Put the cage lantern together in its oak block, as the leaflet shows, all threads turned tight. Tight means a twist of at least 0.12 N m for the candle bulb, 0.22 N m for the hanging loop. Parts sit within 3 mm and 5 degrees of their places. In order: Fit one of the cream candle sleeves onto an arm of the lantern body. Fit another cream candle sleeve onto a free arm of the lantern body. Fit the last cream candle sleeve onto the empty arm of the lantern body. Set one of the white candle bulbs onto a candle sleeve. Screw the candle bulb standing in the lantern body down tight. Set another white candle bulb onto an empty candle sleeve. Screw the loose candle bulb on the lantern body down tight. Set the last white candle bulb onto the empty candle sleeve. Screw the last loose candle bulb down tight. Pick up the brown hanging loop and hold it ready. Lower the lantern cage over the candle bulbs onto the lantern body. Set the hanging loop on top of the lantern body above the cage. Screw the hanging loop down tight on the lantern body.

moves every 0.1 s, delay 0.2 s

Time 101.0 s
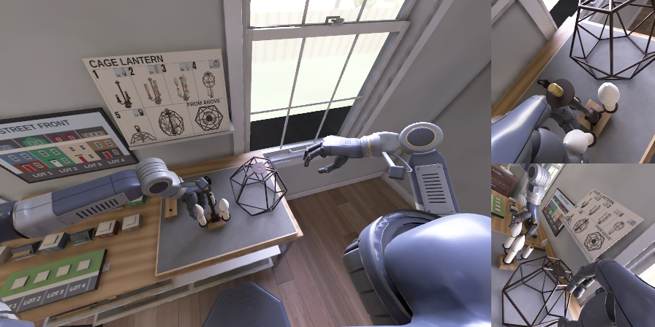C548 R553601338469594514414465538036t515521624i523572625m506572625r490540566l479539559e606606262 L456636319508593464484465408037t515480625i524427625m507428625r490460560l479460554e381569271

L498499498500481500500r500500502
L498500497501469500500r500500502e503500503
L497500497501460500500r500500502l501500502
L497499497500455500500e508504510
L497499497500453500500r500500502
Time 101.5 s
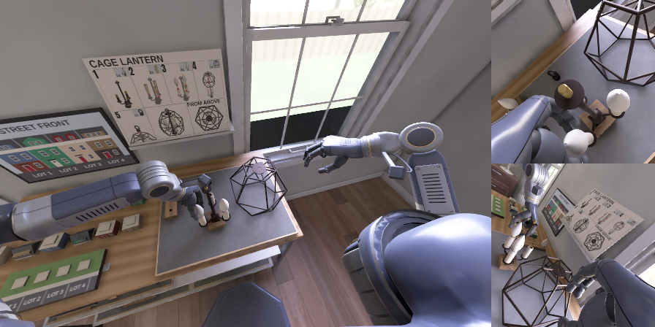C548 R553602338469594514414465538036t515521624i523572625m506572625r490540566l479539559e606606262 L456636318519593469516466407039t515481625i524426625m507426625r490460563l478461558e381570272

L498499497500453500500e512507515
L499500496500453500500
L499500496500452501500e517513518
L499500496500452500500t500498500m500501500e519513517
L500500496500458500500t500494500i500504500m500505500e517512514
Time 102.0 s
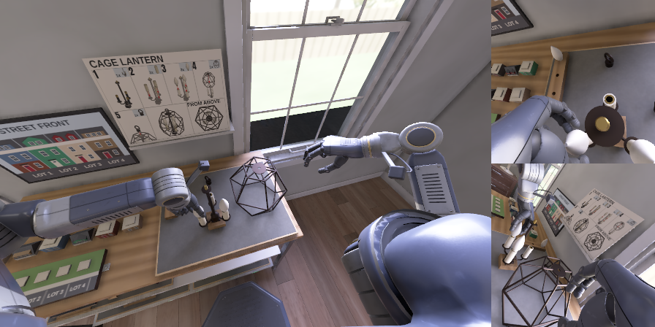C548 R553601338469594514414465538036t515521624i523572625m506572625r490540566l479539559e606606262 L456636318536593495582466453039t515481625i524426625m507426625r491460565l479461560e388575280

L500500497500466500500e514512510
L500500497500478500500t500494500i500504500m500505500
Lt500500499i500504501m500505500
L499500500500508500500i500504501
L498500501500524500500t501496499i499500500m500501499
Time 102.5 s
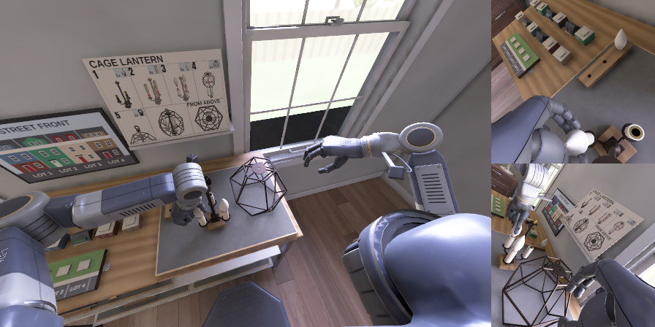C548 R553602338468594514414465538036t515521624i523572625m506572625r490540566l479539559e605606262 L456636318532593517594466509031t514477625i524431625m507431626r491460565l479461560e394580284

L499500502500538500500t502485497i499503498m500504498r500499499l500500499e485485490
L500500503500550500500t502476494i499507497m499507497r500500497l500500497
L500499503500556499500t502473492i499511497m499511496e478482480
L500500503500557499500t501475493r499500497
L501500502500557500500t501476493m500512496r500500497l501499498e484488482
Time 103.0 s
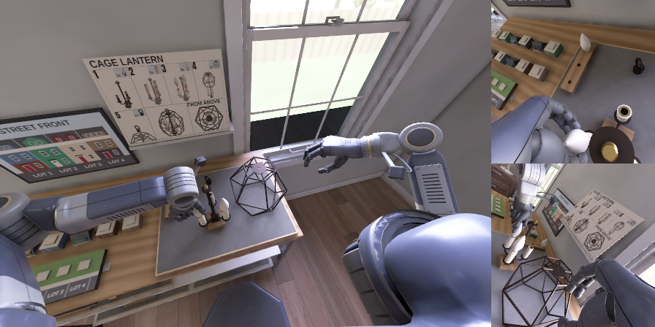C548 R553601338468594514414465538036t515521624i523572625m506572625r490540566l479539559e606606262 L456636318535593494581466452028t515475624i523431625m506432625r491460564l479461558e386573278

L502500501500556500500t501480495i499510498m500510497l501499498
L503500501500551500500t501476493i499511497m500511496r500500497l501499498e493494491
L503500501500542499500t500479494i499510498m500510497l500500498
L502500500501529499500t500489498i499505499m500505499r500500499l500500499
L501500499501514500500t501500500i500499500m500499500r500500501l500500501
